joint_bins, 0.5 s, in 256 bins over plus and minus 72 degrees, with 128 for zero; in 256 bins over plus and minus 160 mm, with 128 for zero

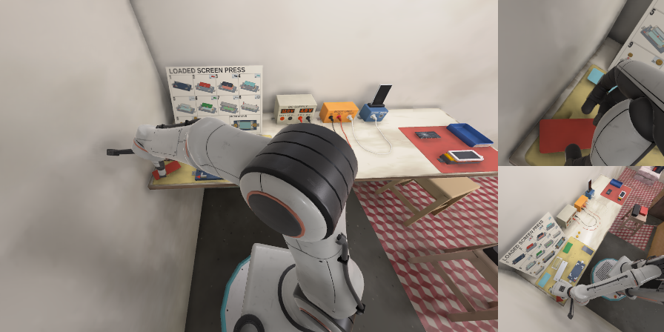R joints -64 19 98 -43 35 62, 388 608 35, -7 21 -98, 93 38 1, 34, tips 22 28 164, 22 105 164, 9 62 106, -14 57 94, -30 56 85. Torso joints 388. Base. Camera 15 173 588, 62 11 -78, 18 -98 0

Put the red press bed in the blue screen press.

131 131 123 150 126 75 57 129 130 124 129 127 126 128 128 128 128 128 128 128 128 128 128 128 128 128
